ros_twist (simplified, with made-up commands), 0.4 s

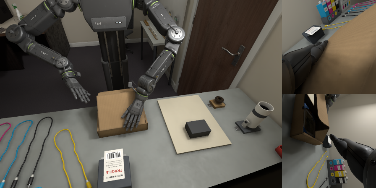R 465 -214 132, 55 -20 -81, 64 73 26, 22, tips 46 87 63, 22 118 85, 4 125 90, -14 122 81, -34 103 71. L 545 45 46, -17 -24 -96, -89 45 4, 25, tips 46 -87 62, 23 -122 79, 4 -129 85, -15 -122 82, -34 -103 71. Base. Camera 1018 5 650, -72 15 -68, 20 98 0

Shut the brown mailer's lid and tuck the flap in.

right_twist: {linear: {x: -0.118, y: 0.143, z: 0.021}, angular: {x: 0.46, y: 0.43, z: -0.34}}
right_gripper: {position: 0.023}
right_thumb: {thumb_x: 0.000, thumb_y: 0.000, thumb_z: 0.000}
right_index: {index_x: 0.000, index_y: 0.000, index_z: 0.000}
right_middle: {middle_x: 0.000, middle_y: 0.009, middle_z: -0.009}
right_ring: {ring_x: 0.000, ring_y: 0.000, ring_z: 0.000}
right_little: {little_x: 0.000, little_y: 0.000, little_z: 0.000}
left_twist: {linear: {x: -0.001, y: -0.001, z: 0.000}, angular: {x: 0.00, y: 0.00, z: 0.00}}
left_gripper: {position: 0.025}
left_thumb: {thumb_x: -0.003, thumb_y: 0.000, thumb_z: 0.000}
left_index: {index_x: -0.001, index_y: 0.001, index_z: 0.003}
left_middle: {middle_x: 0.000, middle_y: 0.000, middle_z: 0.000}
left_ring: {ring_x: 0.000, ring_y: 0.000, ring_z: 0.000}
left_little: {little_x: 0.000, little_y: 0.000, little_z: 0.000}
cmd_vel: {linear: {x: 0.000, y: 0.000}, angular: {z: 0.000}}
